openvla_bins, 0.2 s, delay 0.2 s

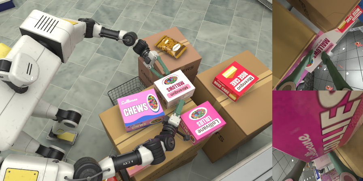R 227 73 1103, 42 -63 65, -23 62 75, 26. L 164 -84 1204, 55 73 -41, 41 -66 -63, 29. Camera 1582, -3 -52 -86

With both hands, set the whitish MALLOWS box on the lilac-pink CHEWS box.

125 123 131 128 128 128 53 131 133 125 128 128 128 60
